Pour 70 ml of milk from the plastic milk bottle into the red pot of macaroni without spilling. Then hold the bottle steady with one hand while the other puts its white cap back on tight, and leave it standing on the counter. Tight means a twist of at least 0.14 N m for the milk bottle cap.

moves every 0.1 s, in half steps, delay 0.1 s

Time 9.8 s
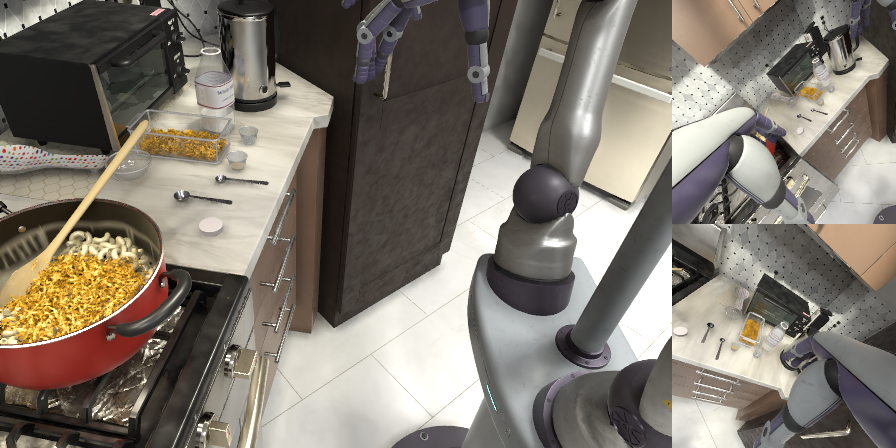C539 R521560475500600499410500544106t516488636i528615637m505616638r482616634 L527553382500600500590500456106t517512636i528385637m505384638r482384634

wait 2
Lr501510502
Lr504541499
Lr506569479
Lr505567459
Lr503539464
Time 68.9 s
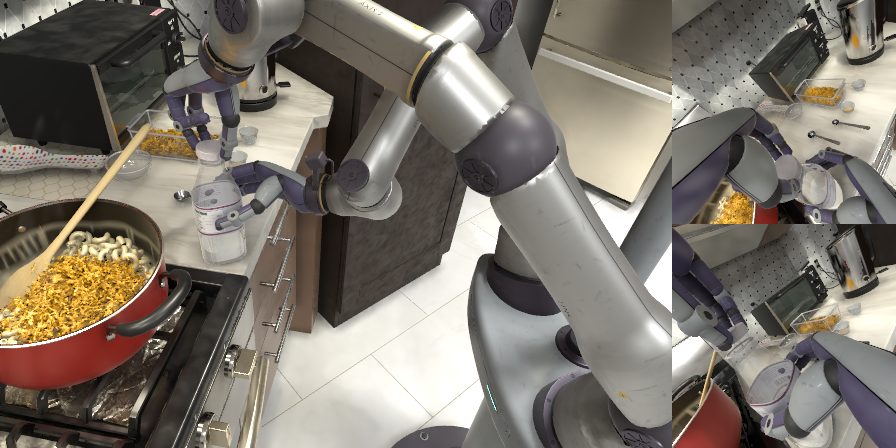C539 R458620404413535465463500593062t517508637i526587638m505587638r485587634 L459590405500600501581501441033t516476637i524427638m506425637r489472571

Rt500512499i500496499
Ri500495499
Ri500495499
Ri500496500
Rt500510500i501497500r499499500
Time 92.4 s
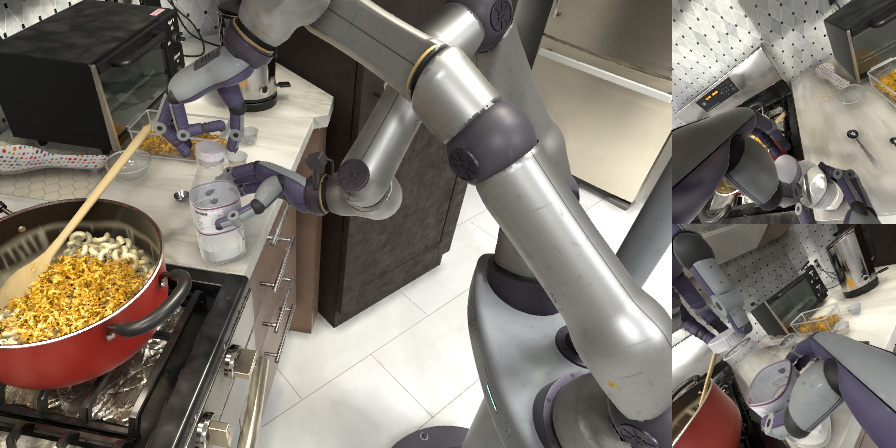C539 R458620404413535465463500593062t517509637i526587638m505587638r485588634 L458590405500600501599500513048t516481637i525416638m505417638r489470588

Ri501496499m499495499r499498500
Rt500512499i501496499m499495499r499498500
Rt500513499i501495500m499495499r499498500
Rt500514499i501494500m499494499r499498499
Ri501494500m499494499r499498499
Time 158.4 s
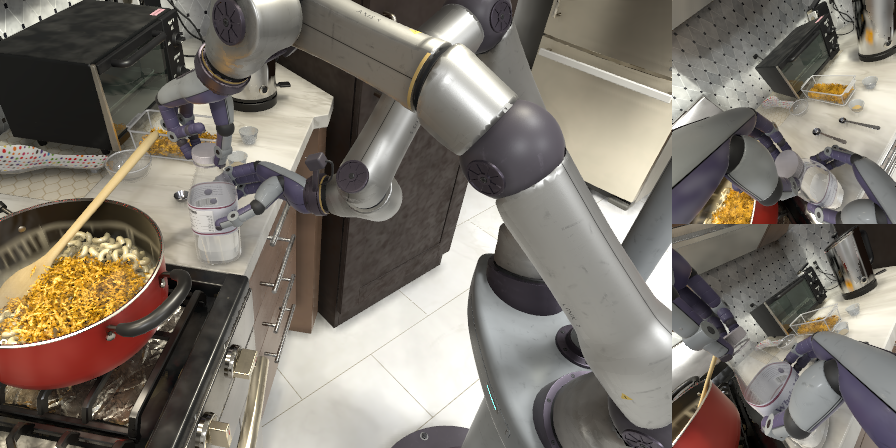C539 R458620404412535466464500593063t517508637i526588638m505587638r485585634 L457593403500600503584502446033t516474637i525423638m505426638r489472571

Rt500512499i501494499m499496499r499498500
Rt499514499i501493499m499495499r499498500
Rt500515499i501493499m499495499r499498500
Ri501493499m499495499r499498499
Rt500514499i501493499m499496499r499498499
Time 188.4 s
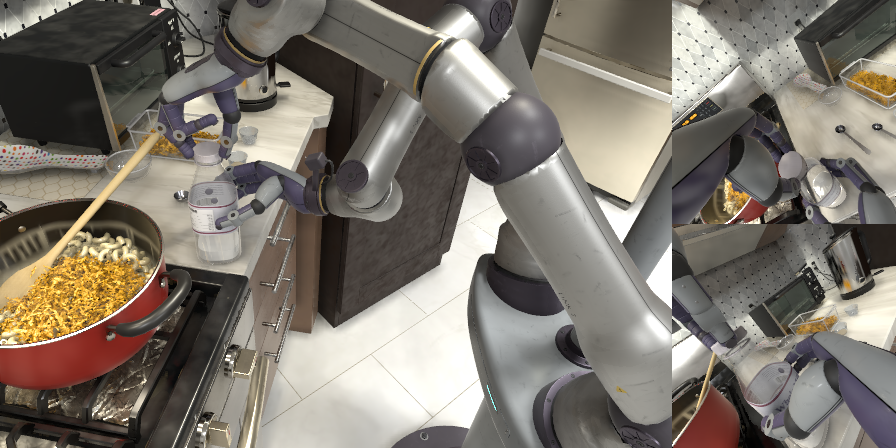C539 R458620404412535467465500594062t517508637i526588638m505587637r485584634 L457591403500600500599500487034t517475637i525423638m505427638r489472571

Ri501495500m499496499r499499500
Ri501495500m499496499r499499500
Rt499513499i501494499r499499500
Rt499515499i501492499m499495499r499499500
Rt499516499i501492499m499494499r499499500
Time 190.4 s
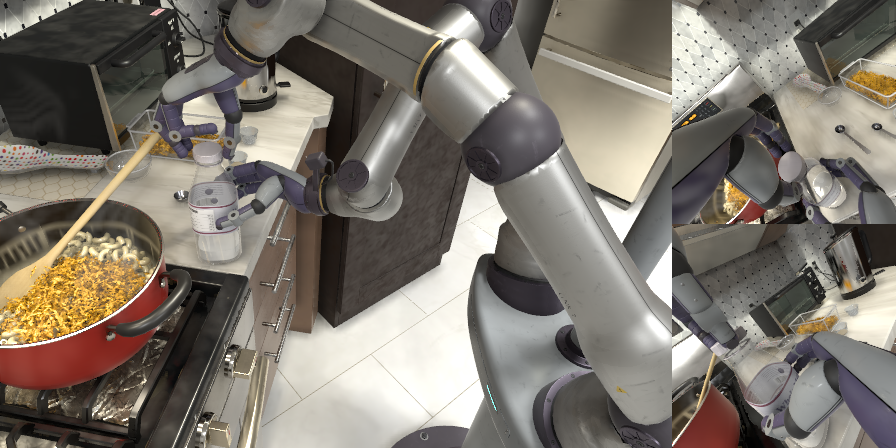C539 R458620404412535467465500594062t517508637i526588638m505587638r485584634 L457591403500600500599500486047t517480637i525417638m505417638r489470586

Ri501495500m499496499r499498499 Lr500499502
Ri501494499m499496499r499498499
Rt500513499i501494499m499495499r499498500
Rt500515499i501493499m499495499r499499500
Rt500516499i501493499m499495499r499499500
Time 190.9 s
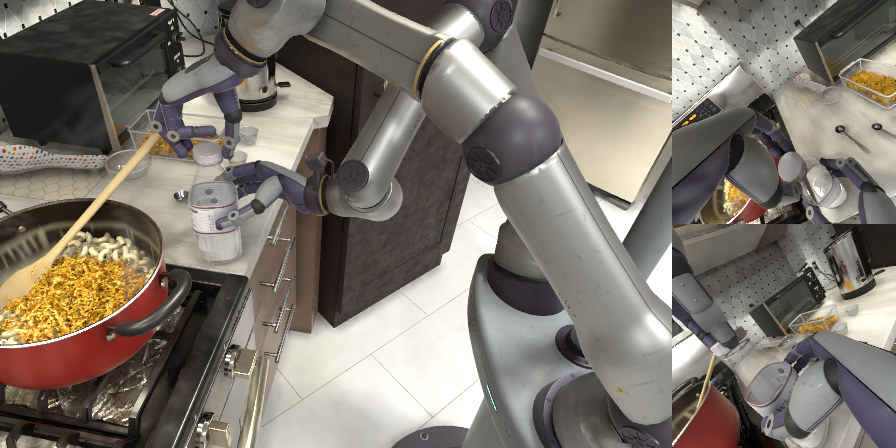C539 R458620404412535467465500594062t517508637i526588638m505587638r485584634 L457591403500600500599500486046t517480637i525417638m505417638r489469588

Ri501493500m499495499r499498500 L500500500500496500500
Rt500514500i501493500m499495499r499498500 L500504500500484500500
Rt500512500i501494500m499495499r499499500 L500506502500474500500
Ri501494500m499495499r499498500 L500504502500482500500
Rt501511499i501495499m499496499r499499500
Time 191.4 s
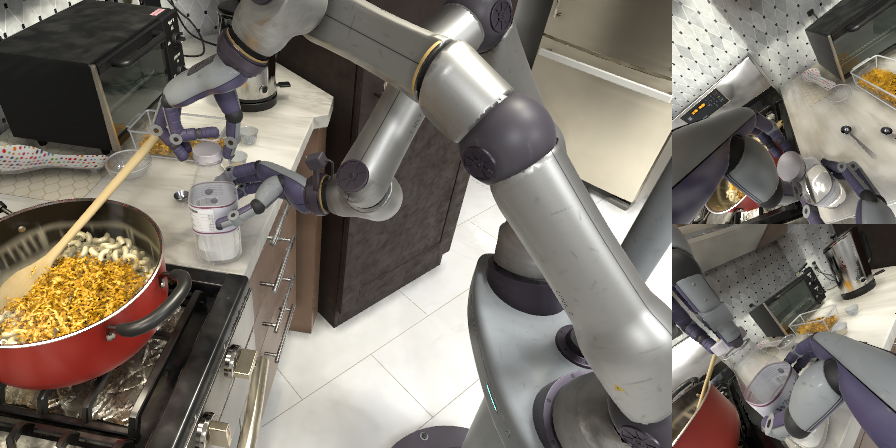C539 R458620404412535467465500594062t517508637i526588638m505587638r485584634 L457592403500600500600500499046t517480637i525417638m505417638r489469588

Rt501512499i501494499m499495499r499498500
Rt501513499i501494499m499495499r499498500
Rt500512500i501494500m499495499r499498500
Rt500511500i501495500m499496499r499498499
Rt500510500i501495500m499496499r499498499 Lt500497500i500504500m500502500
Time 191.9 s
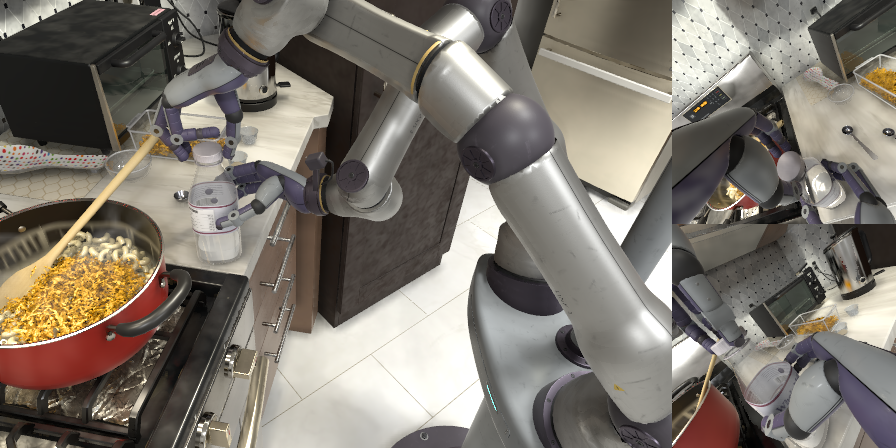C539 R458620404412535467465500594063t517508637i526588638m506587638r485584634 L457591403500600500600500499046t517480637i525417638m506417638r489469588

Ri501495499m499496499r499499500 Lt500494500i499507500m500505500
Rt501512500i501494499m499496499r499499500 Lm500505500
Rt501513500i501494500m499495499r499499500 Lt500499500i499507500m500505500
Ri501494500m499495499r499499500 Li500502499m500505500
Rt501514500i501493500m499495499r499499500 Lm500505500
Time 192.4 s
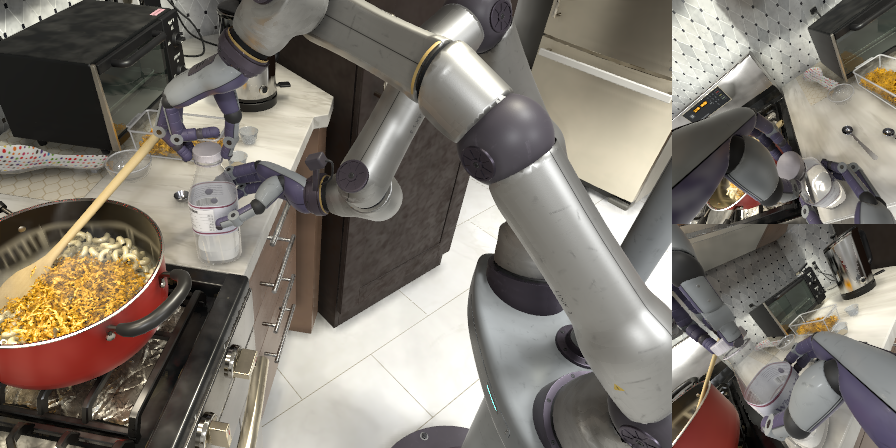C539 R458620404412535467465500594063t517508637i526588638m505587638r485584634 L457591403500600500600500499037t517478637i525423639m505424638r489469588

Ri501493499m499495499r499498500 Lm500505500
Rt501515499i501493499m499495499r499498500 Lt500496499i500503499m500501499
Rt501516499i501492499m499494499r499498500 Lt500487498i499507499m500504498r500501497
Ri501492499m499494499r499498500 Lt501480495i499510498m500508496r500502495
Rt501515499i501493499r499498500 Lt502477494i499512497m500510496
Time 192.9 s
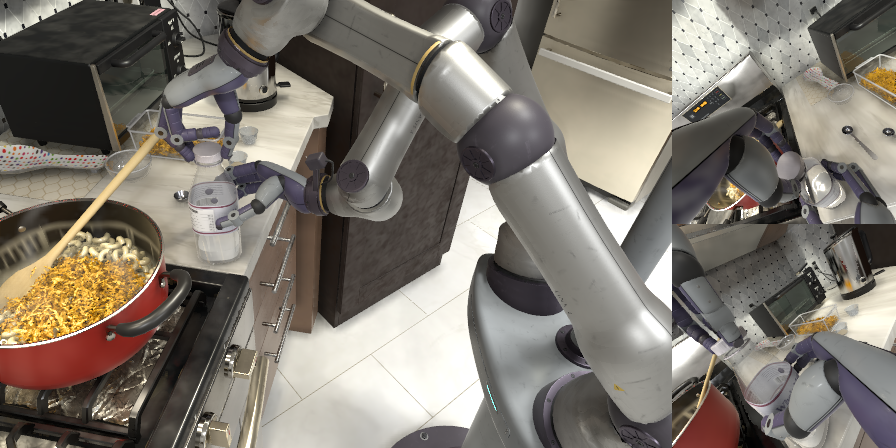C539 R458620404412535467465500594062t517509637i526588638m506587638r485584634 L457592403500600500600500499034t516475637i525424638m505427637r489470585

Rt501513500i501493500m499495499r499498499 Lr500501495
Rt500512500i501494500m499495499r499498499 Li499513497r500501495
Rt500511500i501494500m499496499r499499500 Lm500510496r500501495
Ri501494499m499496499r499500500 Lr500501495
Rt500514499i501493499m499495499r499499500 Lr500501495
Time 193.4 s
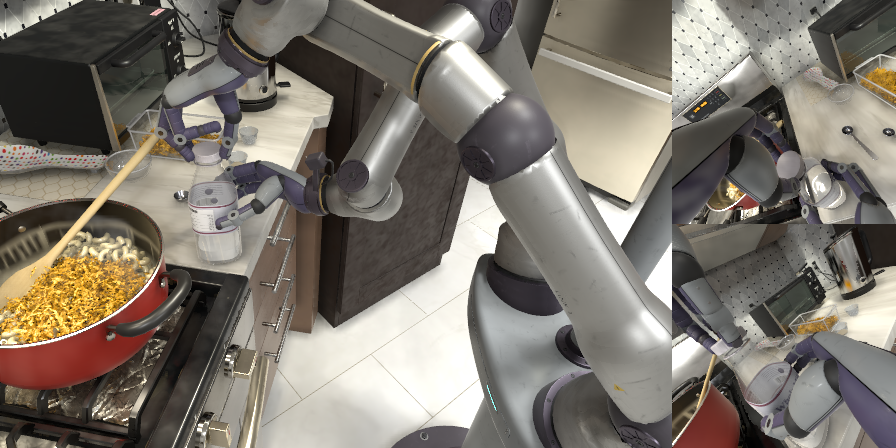C539 R458620404412535467465500594062t517508637i526588638m506587638r485584634 L457592403500600500600500499033t517475637i525424638m506427637r489472578

Rt500516499i501492499m499494499r499498500 Lr500501495
Ri501492499m499494499r499498500
Rt500515499i501492499r499499500 L500498500500498500500r500499497
Rt500514500i501493500m499495499r499499500
Rt500513500i501494500m499495499r499499500 L500496500500496500500
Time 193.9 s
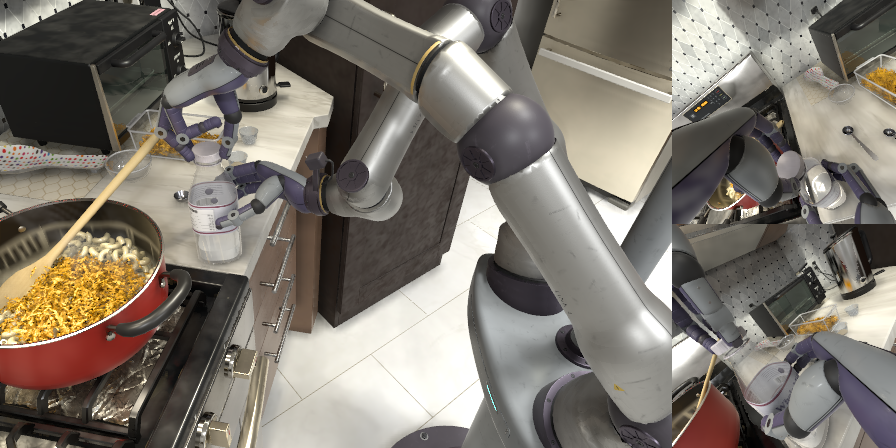C539 R458620404412535467465500594062t517509637i526588638m505587638r485584634 L457592403500600500600500500033t517475637i525424638m506427637r489472572

Rt500512500i501494500m499495499r499499500 L500496498500494500500
Rt500512499i501494499m499495499r499499500 L500496500
Rt500515499i501492499m499495499r499498500 L500496500500496500500
Rt500516499i501492499m499494499r499498500 L502496500500496500500
Rt500515499i501492499r499498500 L502496498500496500500
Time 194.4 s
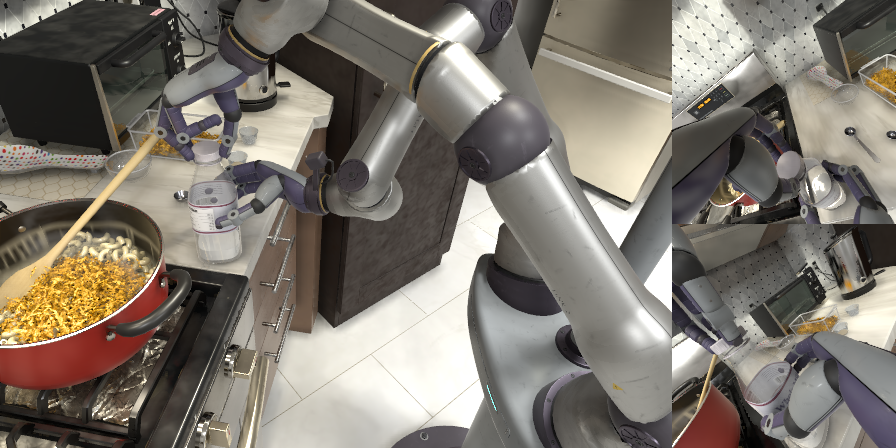C539 R458619404412535467464500593062t518509637i526588638m505587638r485584634 L457591403500600500600500504033t516475637i525424638m506427637r489472571

Rt500513499i501493499m499495498r499498500 L500496498
Ri501494500m499495499r499498500
Rt500512500i501495500m499496499r499499500
Rt500511500i501495500m499496499r499499500
Rt499510500i501495500m499496499r499499500
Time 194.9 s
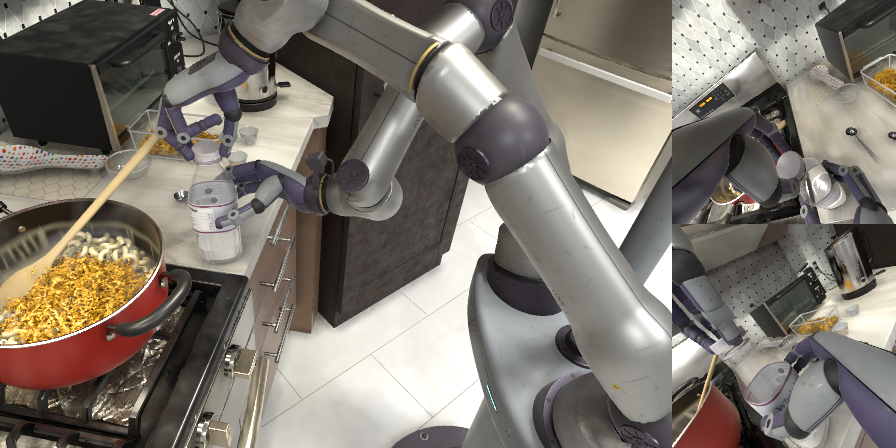C539 R458619404412535467464500593063t518508637i526588638m505587638r485584634 L457591403500600500600500505033t516475637i525424638m505427637r489472571

Rt499511500i501494500m499496499r499498499
Rt499513499i501494499m499495499r499498499
Rt500514499i501493499m499495499r499499500
Ri501494499m499495499r499499500
Ri501494500m499495499r499499500
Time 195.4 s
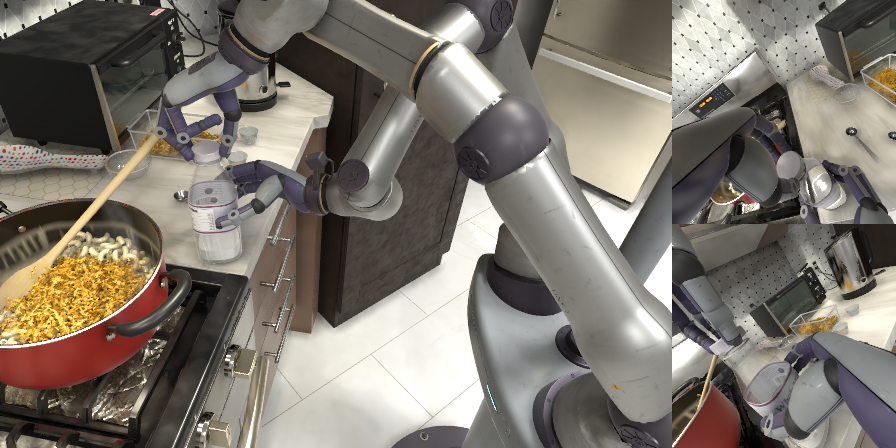C539 R458619404412534467464500593063t518508637i526588638m505587638r485584634 L457591403500600500600500505033t516475637i525424638m505427637r489472571

Rt499512500i501494500r499499500
Rt499511500i501494500m499496499r499499500
Rt499510500i501495499m499496499r499499500
Ri501495499m499496499r499499500
Rt499512500i501495499m499496499r499499500
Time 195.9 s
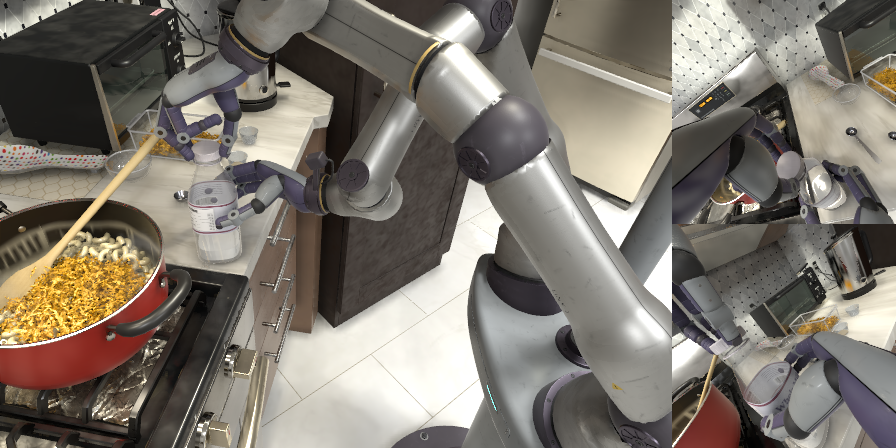C539 R458619404412534467464500593063t518508637i526588638m506587638r485584634 L457591403500600500600500505033t516475637i525424638m506427637r489472571

Rt499513500i501494500m499495499r499499500
Rt499514500i501493500m499495499r499499500
Rt499515500i501492500m499495499r499498500 Lt504479495r500500499
Rt499516499i501492499m499494499r499498500
Ri500492499m499494499r499498500
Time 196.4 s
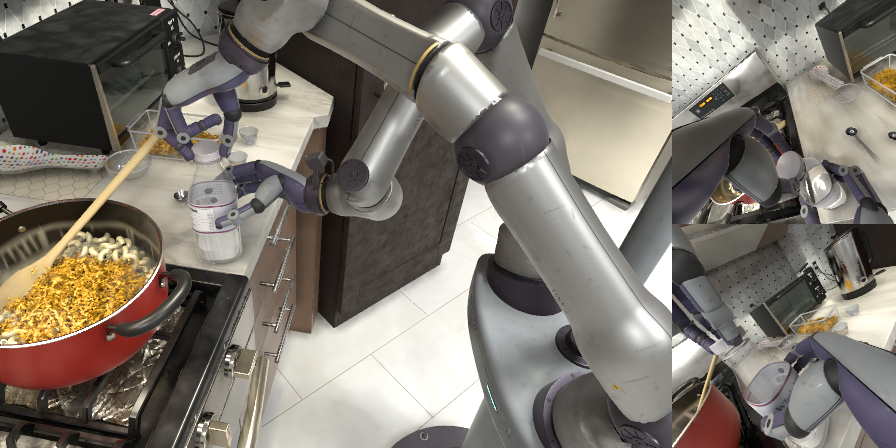C539 R458619404412534467464500593062t517508637i526588638m505587638r485584634 L457591403500600500600500505033t516475637i525424638m506427637r489472571

Rt500516499i500492499r499498499
Rt500515499i501492499r499498499
Rt500513499i501493499r499498500
Ri501493499r499499500
Rt499512500i501494500m499495499r499499500
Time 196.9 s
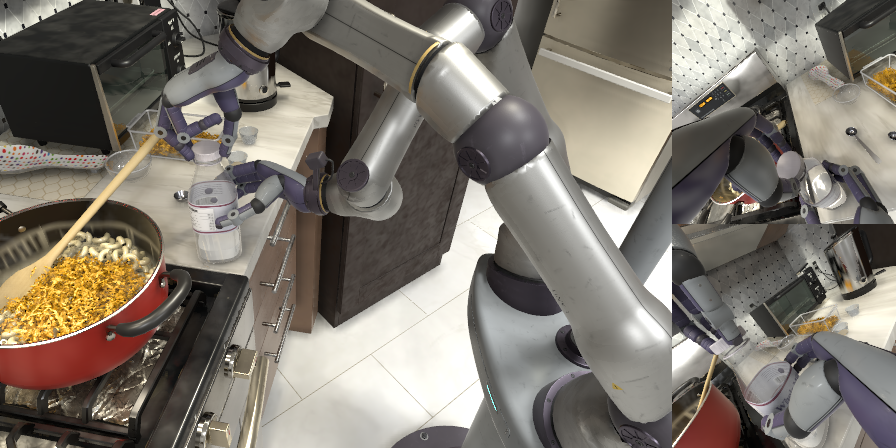C539 R458619404412534466464500593062t517509637i526587638m506587638r485584634 L457591403500600500600500505033t517475637i525424638m506427637r489472570

Rt499510500i501495500m499496499r499499500
Ri501495500r499499500
Ri501495500r499499500
Rt499512500i501494500r499499500
Rt500513500i501493499m499495499r499499500
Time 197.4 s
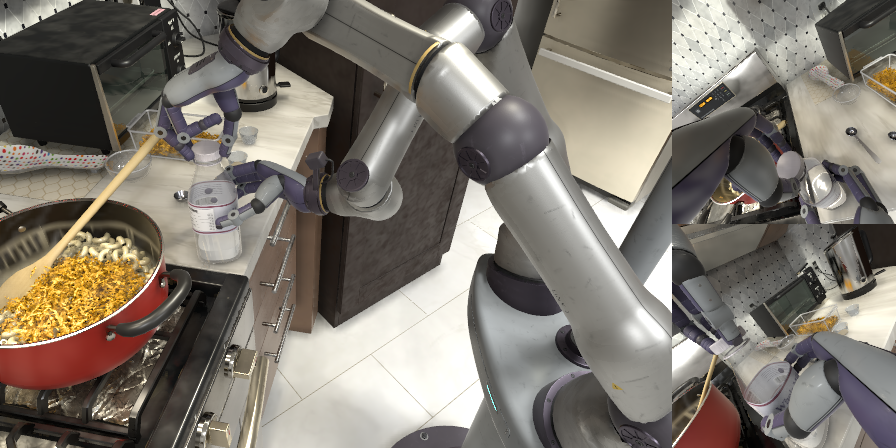C539 R458619404412534466464500593063t517508637i526588638m506587638r485585634 L457591403500600500600500505033t517475637i525424638m505427637r489472570

Rt500514500i501493499r499498500
Rt500515499i501492499r499498500
Rt500516499i500492499m499494499r499498500
Ri500492499r499498500
Ri500492499r499498500
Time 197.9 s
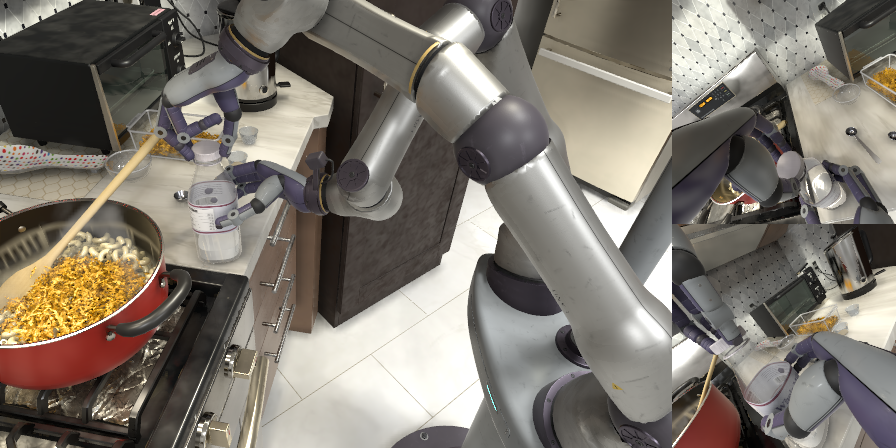C539 R458619404412534466464500593062t517509637i526588638m505587638r485584634 L457591403500600500600500505033t517475637i525424638m505427637r489472570

Rt499514499i501493499r499498500
Rt499513500i501494500m499495499r499498500
Rt499511500i501494500r499498499
Ri501494500r499498499
Ri501494499r499499500
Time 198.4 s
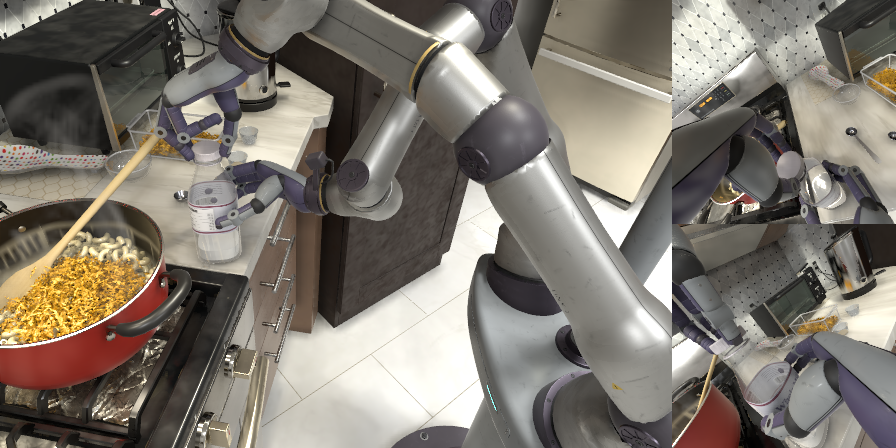C539 R458619404412534466464500593062t517508637i526588638m505587638r485584634 L457591403500600500600500505033t517475637i525424638m505427637r489472570

Rt499514499i501493499r499499500
Rt500515499i501493499r499499500
Rt500516499i501492499r499498500
Rt500515499i501493499r499498500
Rt499513499i501493499r499498500
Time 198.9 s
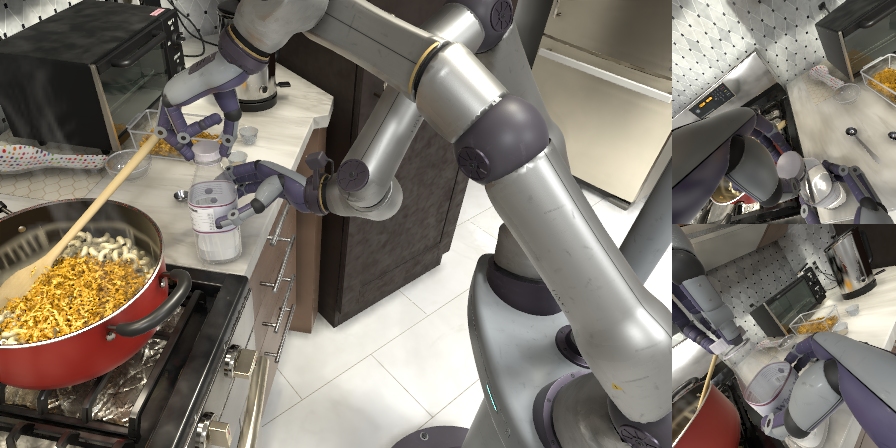C539 R458619404412535466464500593062t517509637i526588638m506587638r485584634 L457591403500600500600500505033t517475637i525424638m505427637r489472570

Rt499512500i501494500m499495499r499498500
Rt499511500i501494500m499495499r499499500
Rt499510500i501495500r499499500
Rt499511500i501495500r499499500
Rt499513499i501494499r499498500
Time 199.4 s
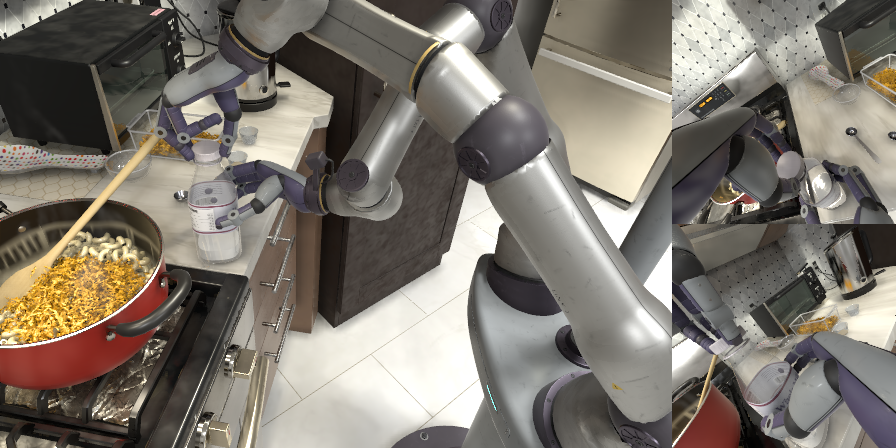C539 R458619404412535467464500593063t517508637i526588638m505587638r485584634 L457591403500600500600500505033t517475637i525424638m506427637r489472570

Rt500514499i501493499r499498500
Rt500515499i501492499r499498499
Rt500514499i501493499r499498499
Rt499513500i501494500r499498500
Rt499511500i501495500m499495499r499499500
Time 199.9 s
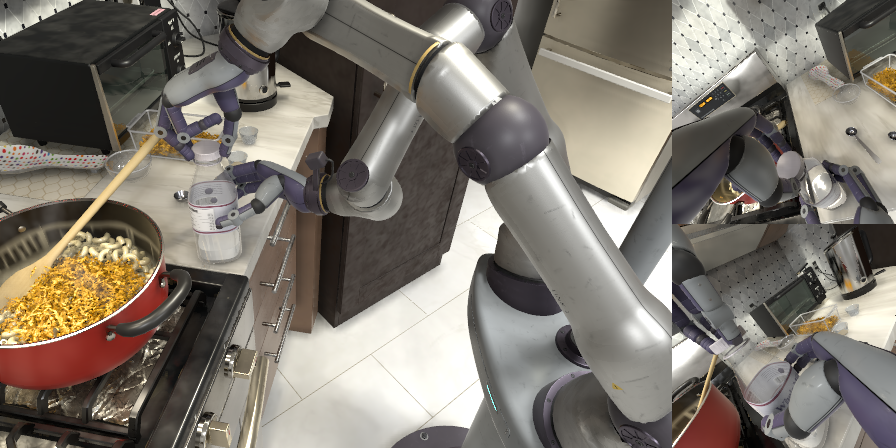C539 R458619404412535467464500593062t517509637i526588638m505587638r485584634 L457591403500600500600500505033t517475637i525424638m505427637r489472570

Rt499510500i501495500m499496499r499499500
Ri501495500r499499500
Rt499511500i501494500r499499500
Rt500513499i501493499r499499500
Ri501493499m499495498r499498500
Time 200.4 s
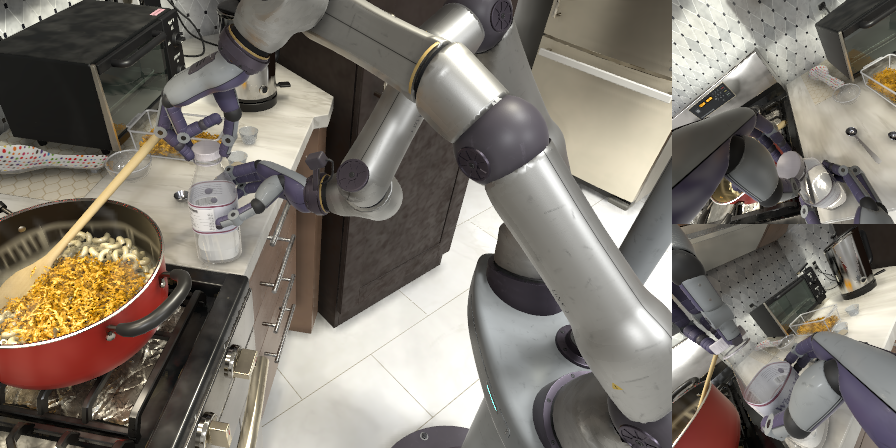C539 R458619404412534467464500593063t517508637i526588638m505587638r485585634 L457591403500600500600500505033t517475637i525424638m506427637r489472570

Rt500514499i501493499r499498500
Rt500513500i501493500r499498500
Rt499512500i501494499m499495499r499498500
Ri501494499r499498500
Ri501494500r499498500
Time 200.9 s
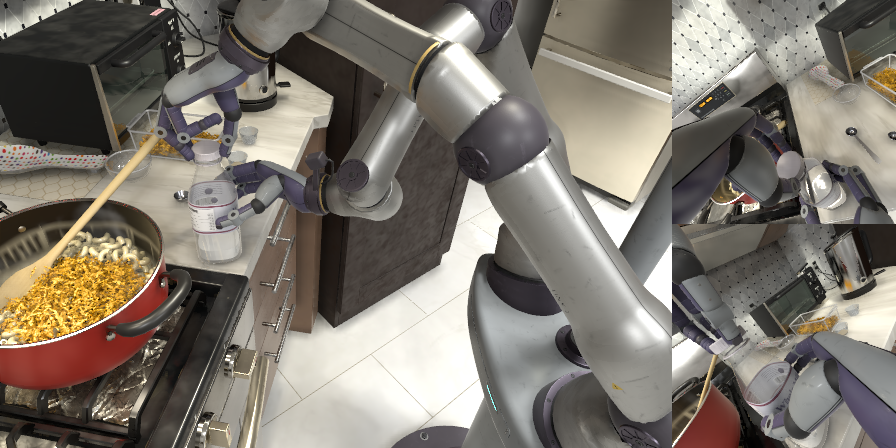C539 R458619404412535467464500593062t517508637i526588638m506587637r485584634 L457591403500600500600500505033t517475637i525424638m505427637r489472570

Rt500513500i501494500r499498500
Ri501493499r499498499
Ri501493499r499498499
Rt500514499i501493499r499498500
Rt499515499i501493499r499499500
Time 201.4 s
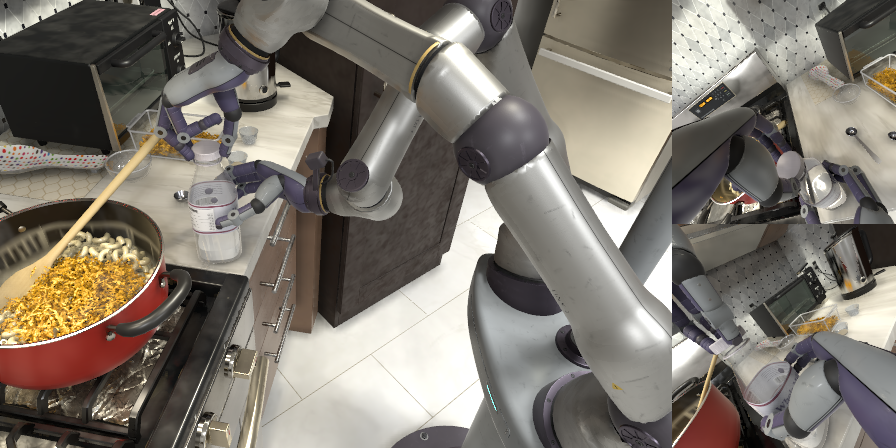C539 R458619404412535466464500593062t517508637i526588638m505587637r485584634 L457591403500600500600500505033t517475637i525424638m506427637r489472570

Ri501493499m499494499r499499500
Ri501493499r499498500 L500498500500504500500
Rt500513500i501493500m499495499r499498500 L500498500500514500500
Rt499512500i501494500r499498500 L500500500500524500500
Ri501494500r499498500 L502500500500528500500
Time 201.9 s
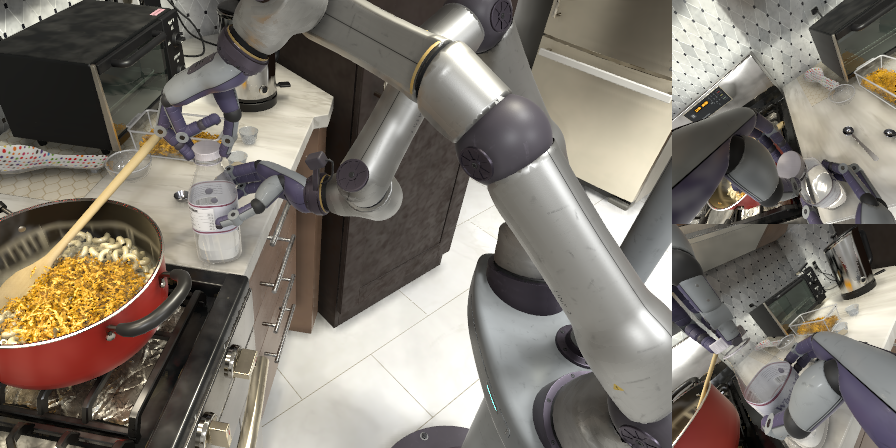C539 R458620404412535467465500593062t517509637i526588638m505587637r485584634 L457591403500600500600500495033t518475637i525424638m505428637r489472570

Ri501494499r499498500 L502500500500526500500i499514496m500508497
Rt500515499i501493499r499498500 L500500500502528500500
Rt500516499i501492499m499494499r499498499 L500502500502528500500t498478494m500507498
Ri501492500r499498499 L500502500500528498500
Ri501492500r499498500 L500500502500524498500t495478494m500506498
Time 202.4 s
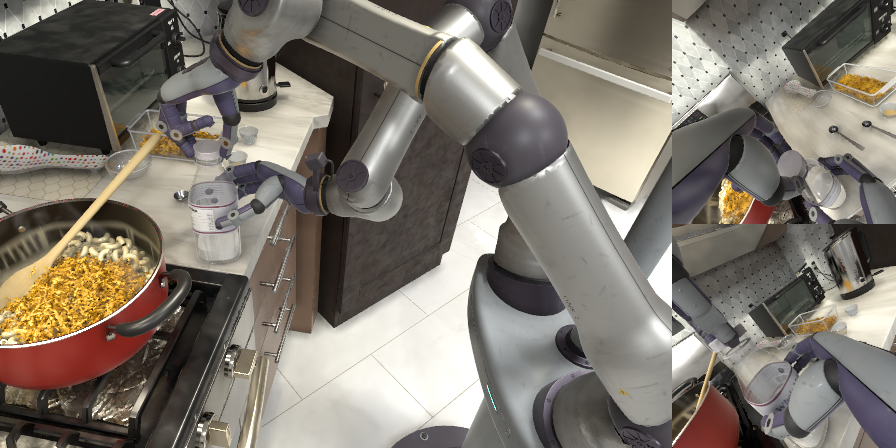C539 R458620404412535467465500594062t518509637i526588638m506587637r485584634 L457591403500600500595500469032t524475637i525424638m506429637r489472570

Rt499515499i501492499r499499500 L500502500500518500500t493478494
R500500500500500500500i501492499r499499500 L500500500500492500500
Ri501492499r499499500 Lt490478494m500505498
Rt498515499i501493500r499499500
Ri501493500r499499500
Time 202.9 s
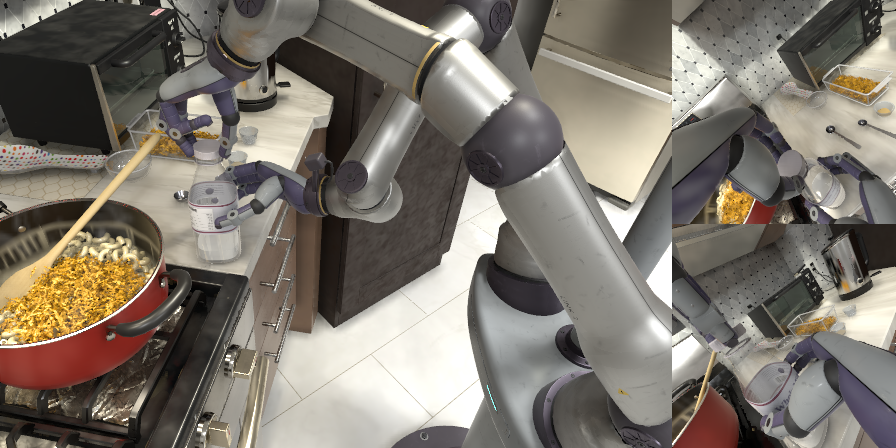C539 R458620404412535468466500594061t518509637i526587638m506586637r485584634 L457591403500600500595500470032t522475637i525423638m505429637r489472570

Ri501493499r499499500 Lt491479494
Rt498513499i501493499m499496499r499499500
Ri501494499r499499500
Rt498512499i501494500r499499500
Ri501494500r499499500 Lt490479494
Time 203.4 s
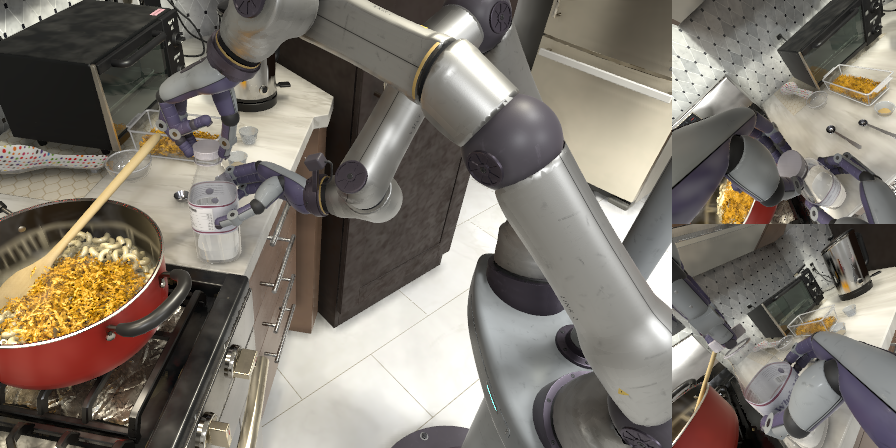C539 R458620404412535468466500594062t518509637i526588638m505586637r485584634 L457591403500600500595500470032t521475637i525423638m506429637r489472570

Ri501494500r499499500
Ri501494500r499499500
Rt498512500i501494500r499499500
Ri501494500r499499500
Ri501494499r499499500 Lt500481495
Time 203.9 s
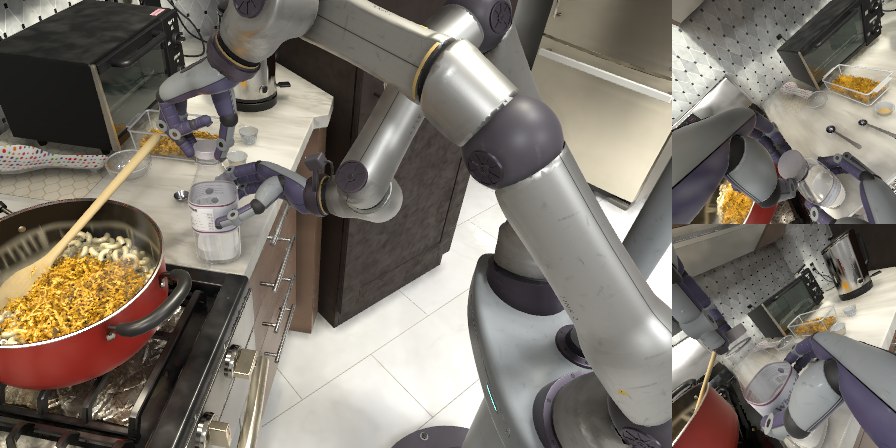C539 R458620404412535468466500594062t518508637i526588638m505587637r485584634 L457591403500600500595500470030t513473636i525424638m505430637r489472570

Rt498514499i501493499r499499500
Rt498518498i501491499m499494499r499498500
Rt498519498i500490499r499498500
Rt498517499i501491499r499498500
Rt498515499i501492499r499498499 Lt501481495i499515496
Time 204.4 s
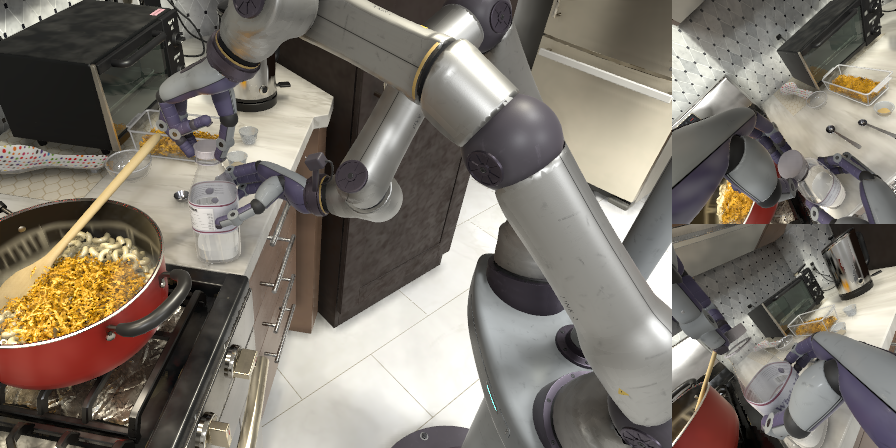C539 R458620404412535468466500594061t517509637i526588638m506587637r485584634 L457591403500600500595500470030t513474636i525423638m505430637r489472570

Rt498512499i501494499m499495499r499498499
Rt498511500i501495500r499499500
Rt498510499i501495500m500496499r499500500 Lt502481495
Rt498510500i501495500r499500500
Ri501494500r499499500
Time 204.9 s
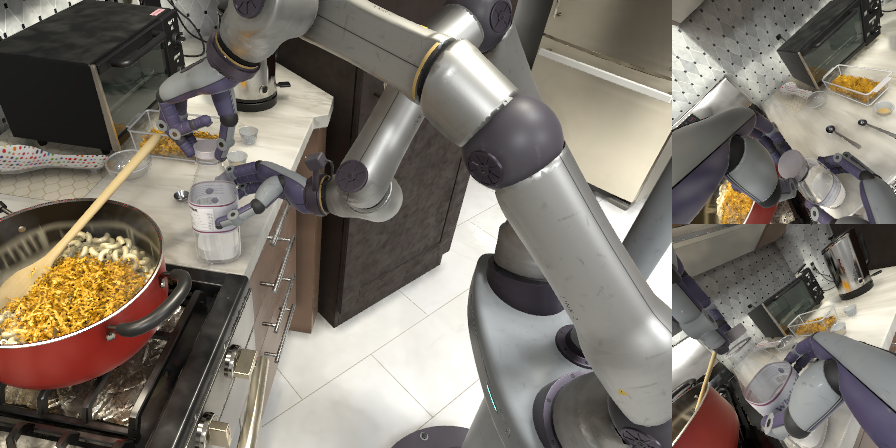C539 R458620404412535468466500594062t517509637i526588638m506587637r485584634 L457591403500600500595500469030t514474636i525423638m506430637r489472570

Rt498512500i501493500r499499500
Rt498515499i501492499m499495499r499499500
Rt498518499i500490499m499494499r499498500
Rt498519498i500490499r499498500 Lt502480495m500504499
Rt498518498i500490499r499498500
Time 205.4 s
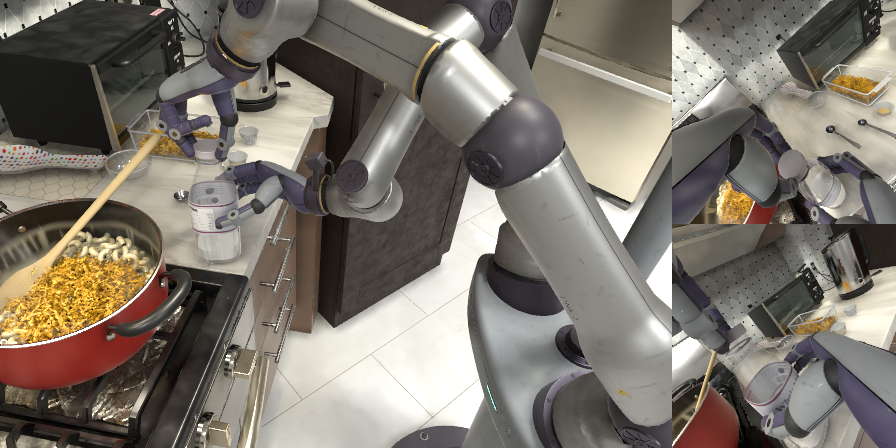C539 R458620404412535468466500594062t517509637i526588638m506587637r485584634 L457591403500600500595500469030t515474636i525423638m505430637r489472570

Rt498516499i500491499r499498500
Rt498514499i501492499r499498500
Rt498511499i501494499m500495499r499498500
Rt498509500i501495500m500496500r499499500 Lt503480496
Rt498507500i501496500m500497500
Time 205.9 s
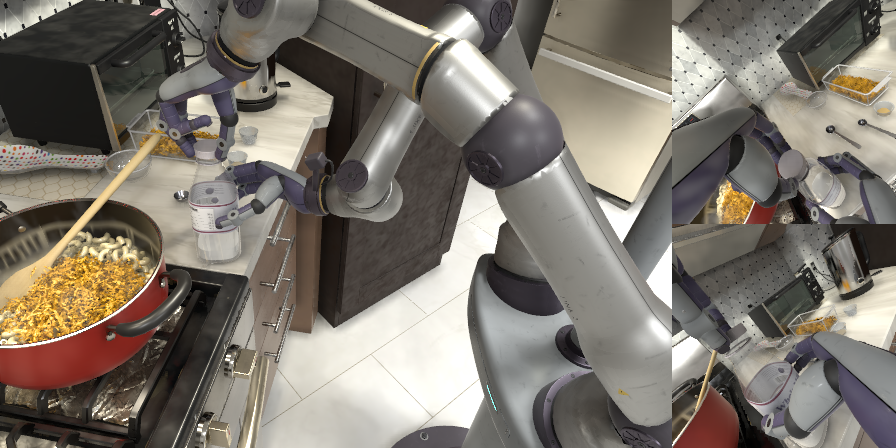C539 R458620404412535468466500594062t517509637i526588638m506587637r485584634 L457591403500600500595500469030t515474636i525423638m506430637r489472570

Ri501496500
Rt498511500i500494500m500496499r499498499
Rt498514499i500492499m499494498r499498499
Rt499517499i500490499r499498499
Rt499518499i500490499r499498500
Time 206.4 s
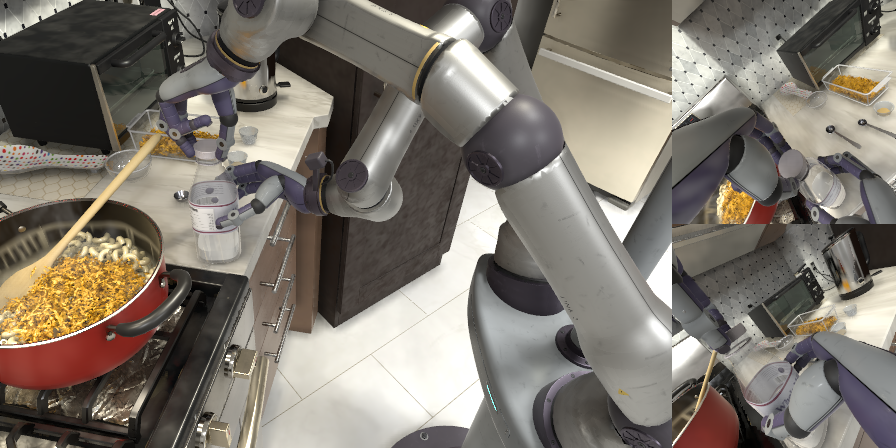C539 R458620404412535468466500594062t517509637i526588638m505587637r485584634 L457591403500600500595500469031t516474637i525423638m505430637r489472570

Rt499517499i500491499r499499500
Rt499516499i500491499r499499500
Rt498514499i500491499r499498500
Ri500492499m499495499r499498500 Lt503480495i499516496
Rt499513499i500492499r499499500
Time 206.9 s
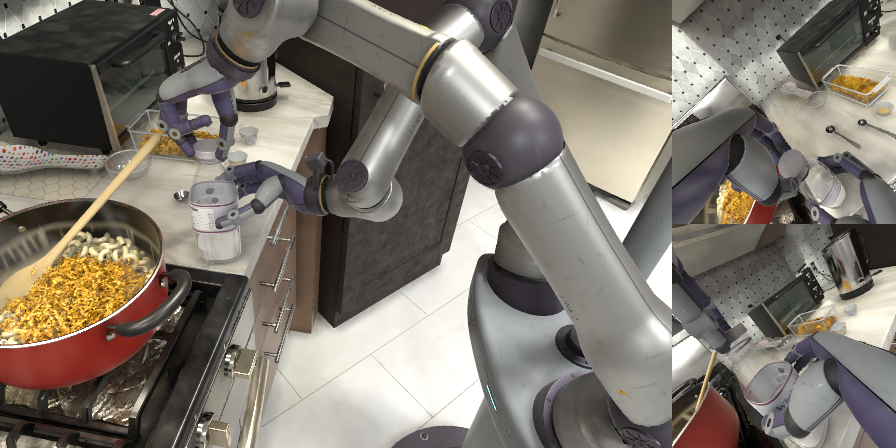C539 R458620404412535468466500594062t517509637i526588638m505587637r485584634 L457591403500600500595500469031t516474637i525423638m505430637r489472570

Rt499512499i500493499r499499500
Ri500493499r499499500
Ri500493500r499499500
Rt499511500i500494500r499499500
Ri501494500m499496500r499499500
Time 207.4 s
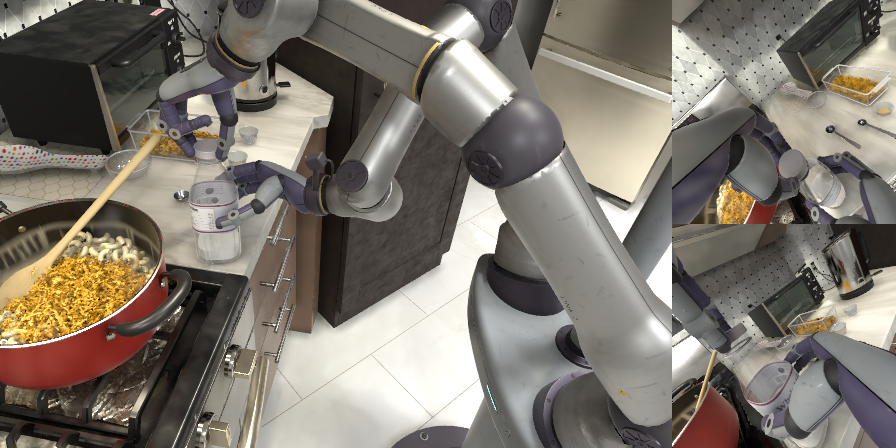C539 R458620404412535468466500594062t517509637i526588638m505587637r485584634 L457591403500600500595500469031t516474637i525423638m506430637r489472570

Rt499510500i501494500r499499500
Rt499512499i500493499r499498500
Rt499513499i500492499m499494499r499498500
Ri500492499r499498500
Ri500492500r499498500
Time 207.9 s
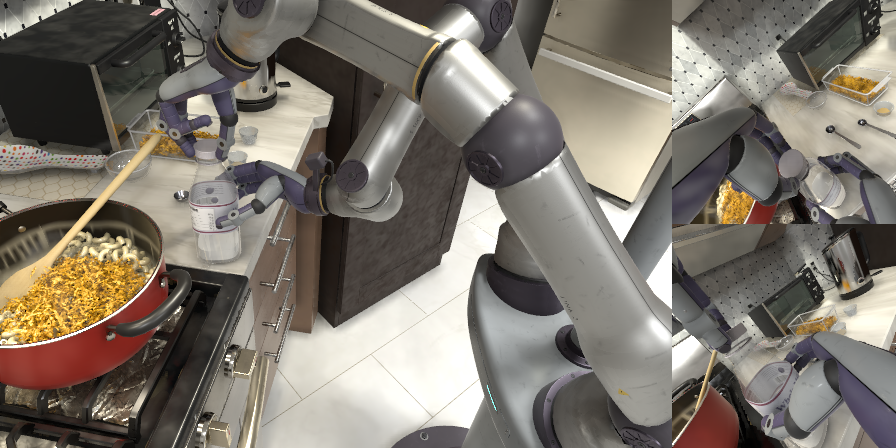C539 R458620404412535468466500594062t517509637i526588638m505587638r485584634 L457591403500600500595500469031t516474637i525423638m506430637r489472570

Rt499511500i500493500m499495499r499498500
Ri501494500r499498499
Rt499510500i501494499r499498499 Lt504480495m500503499
Ri501494499r499499500
Rt499512499i500493499r499499500
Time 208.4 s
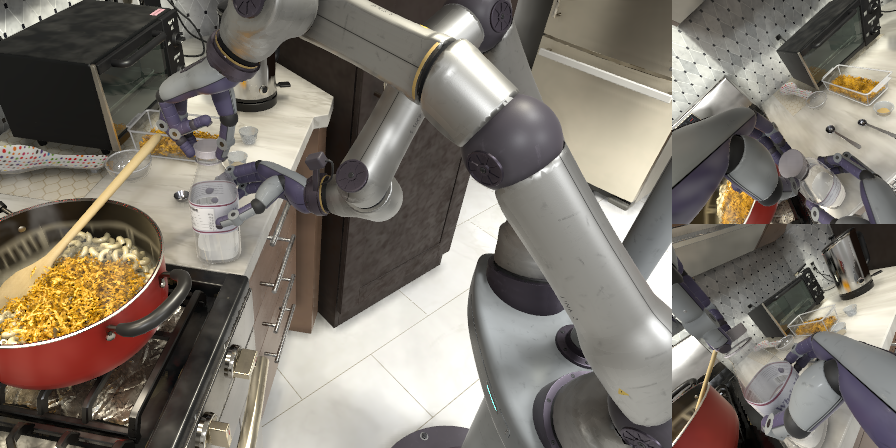C539 R458620404412535468466500594063t517508637i526588638m506587638r485584634 L457591403500600500595500469031t517474637i525423638m506430637r489472570

Rt499513500i500492500r499499500
Ri500492500r499498500
Ri500492500r499499500
Rt499513499i500492499r499498500
Rt499515499i500491499m499494499r499498500
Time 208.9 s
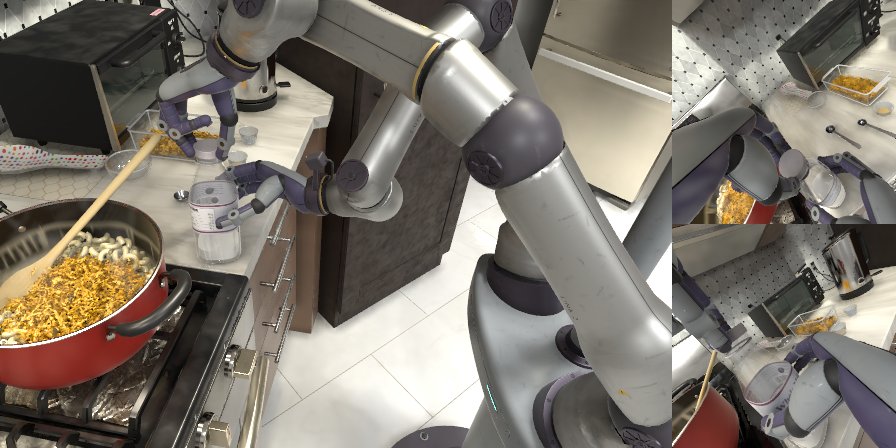C539 R458620404412535468466500594062t517509637i526588638m505587638r485584634 L457591403500600500595500469031t517474637i525423638m505430637r489472570

Rt499516499i500491499r499498500
Rt499515499i500491499r499498500
Rt499513499i500492499r499498500
Ri500493499r499498499
Rt499511500i501494500m499495499r499498499
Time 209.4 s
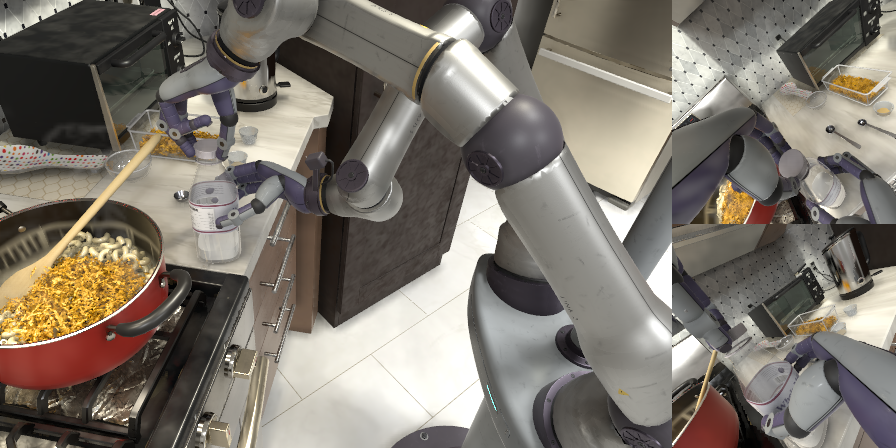C539 R458620404412535468466500594062t517509637i526588638m506587638r485584634 L457591403500600500595500469031t517474637i525423638m506430637r489472570

Rt499510500i501494500r499499500
Ri501494500r499500500
Rt499511499i501493499r499499500
Rt499513499i500492499r499499500
Ri500492499r499499500
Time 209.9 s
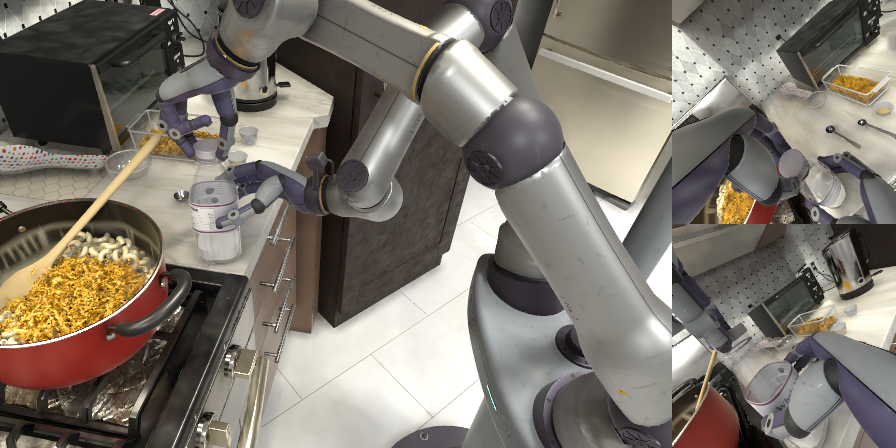C539 R458620404412535468466500594062t517509637i526588638m506587638r485585634 L457591403500600500595500469031t517474637i525423638m505430637r489472570

Ri501493500r499499500
Rt499511500i501493500r499499500
Ri501493500r499499500
Rt499510500i501494499r499499500
Ri501494499r499499500
